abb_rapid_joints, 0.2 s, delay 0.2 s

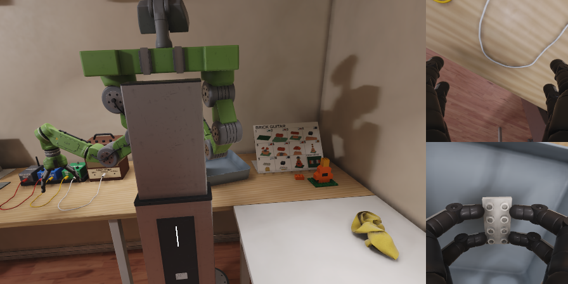R joints -18 -27 63 79 118 150 111, 411 -87 116, 1 1 -100, 90 43 1, 26, tips 20 -21 130, 18 21 129, -18 21 129, -18 -21 129. L joints 79 -21 67 69 65 -154 107, 155 569 134, 0 0 -100, 51 -86 0, 126, tips 18 74 147, 18 -74 147, -18 -74 147, -18 74 147. Torso joints 752. Base. Camera -912 -101 673, 94 -6 -33, -8 -100 -4
T_ROB_R: MoveAbsJ [-18.0,-26.8,62.7,78.6,118.5,150.5,110.8], vmax, fine, tool0;
T_ROB_R: g_MoveTo 26.1;
T_ROB_R: Set_thumb [19.8,-20.7,129.5];
T_ROB_R: Set_index [18.4,21.5,129.3];
T_ROB_R: Set_middle [-18.4,21.1,129.2];
T_ROB_R: Set_ring [-18.4,-20.7,129.1];
T_ROB_L: MoveAbsJ [78.6,-20.9,66.9,69.0,64.9,-153.8,107.1], vmax, fine, tool0;
T_ROB_L: g_MoveTo 126.1;
T_ROB_L: Set_thumb [18.4,74.0,146.6];
T_ROB_L: Set_index [18.4,-74.1,146.5];
T_ROB_L: Set_middle [-18.4,-74.1,146.5];
T_ROB_L: Set_ring [-18.4,74.1,146.5];
Set_torso [752.3];
Set_base [0.0,0.0,0.0];

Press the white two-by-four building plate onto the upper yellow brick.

T_ROB_R: MoveAbsJ [2.0,-31.0,65.8,79.7,116.9,151.5,101.5], vmax, fine, tool0;
T_ROB_R: g_MoveTo 11.4;
T_ROB_R: Set_thumb [18.5,-5.2,120.2];
T_ROB_R: Set_index [18.4,-2.5,115.9];
T_ROB_R: Set_middle [-18.4,-1.1,116.2];
T_ROB_R: Set_ring [-18.4,1.0,116.6];
T_ROB_L: MoveAbsJ [78.6,-21.0,67.0,69.0,64.9,-153.8,107.1], vmax, fine, tool0;
